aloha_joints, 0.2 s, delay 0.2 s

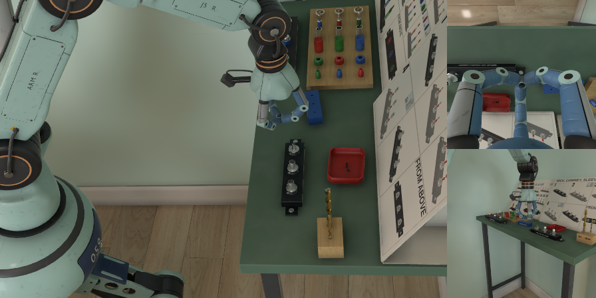R joints -19 19 98 -4 53 -37, 455 160 66, 1 1 -100, 53 85 1, 6, tips 0 -10 131, 10 6 132, -11 4 132. Torso joints 191. Camera 552 -797 958, -16 70 -70, 99 8 -15
[-0.332, 0.336, 1.703, -0.070, 0.919, -0.641, 0.04, 0.000, -0.010, 0.131, 0.010, 0.006, 0.132, -0.011, 0.004, 0.132, 0.191]

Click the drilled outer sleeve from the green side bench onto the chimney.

[-0.238, 0.376, 1.655, -0.050, 0.923, -0.745, 0.03, 0.000, 0.005, 0.119, -0.010, -0.007, 0.112, 0.012, -0.005, 0.111, 0.191]
